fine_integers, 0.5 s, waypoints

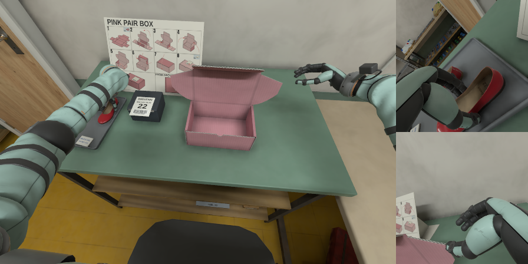R 585 -257 1077, 15 90 -40, 99 -16 0, 30, tips 13 18 104, 18 60 105, 3 61 105. L 587 450 868, 0 4 -100, 1 -100 -4, 38, tips 13 -12 104, 18 -61 105, 4 -64 105. Base. Head 6 50. Camera 111 7 1408, 58 6 -81, 10 -100 -1
58489,-25712,107704,-16453,-14048,-10783,2983,1254,1808,10415,1769,6041,10532,334,6061,10535,58680,45030,86817,-31055,-224,-21,3804,1274,-1152,10433,1814,-6082,10540,368,-6350,10464,0,0,0,987,8660

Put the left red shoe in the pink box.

58500,-25700,107704,-16454,-14052,-10785,2986,1265,1786,10417,1764,6010,10530,339,6028,10532,58625,45091,92565,-31056,-223,-19,1979,1363,-2894,10129,1701,-4863,10231,367,-5724,10361,9,11,2,984,8660
